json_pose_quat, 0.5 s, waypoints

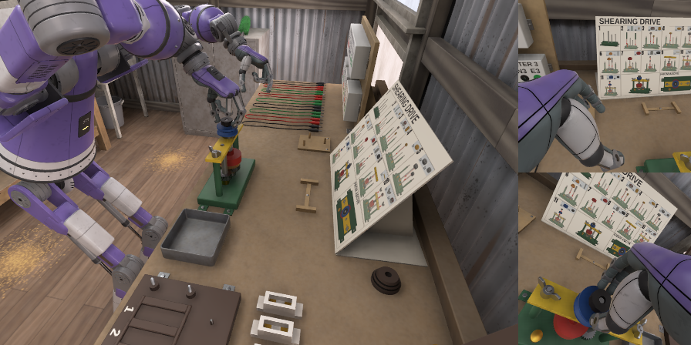R 474 2 197, 0 -1 -100, 99 -15 0, 35, tips 14 22 124, 23 72 125, 6 72 125, -10 40 64. L 511 206 211, 10 -56 -82, -98 -17 0, 41, tips 15 -8 124, 15 -85 125, 7 -44 74, -10 -40 66. Base. Camera 694 -679 529, -16 80 -58, 98 19 0
{"right": {"position": [0.474, 0.002, 0.197], "rotation": [0.001, 0.760, 0.650, -0.004], "gripper": 0.035, "thumb": [0.014, 0.022, 0.124], "index": [0.023, 0.072, 0.125], "middle": [0.006, 0.072, 0.125], "ring": [-0.010, 0.040, 0.064]}, "left": {"position": [0.511, 0.206, 0.211], "rotation": [0.194, 0.731, -0.613, 0.230], "gripper": 0.041, "thumb": [0.015, -0.008, 0.124], "index": [0.015, -0.085, 0.125], "middle": [0.007, -0.044, 0.074], "ring": [-0.010, -0.040, 0.066]}, "base": [0.000, 0.000, 0.000]}

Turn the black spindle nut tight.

{"right": {"rotation": [-0.002, 0.352, 0.936, 0.000], "gripper": 0.027, "thumb": [0.015, 0.027, 0.124], "index": [0.023, 0.068, 0.125], "middle": [0.006, 0.067, 0.126], "ring": [-0.010, 0.040, 0.066]}, "left": {"rotation": [0.193, 0.731, -0.613, 0.230], "index": [0.015, -0.086, 0.125]}}
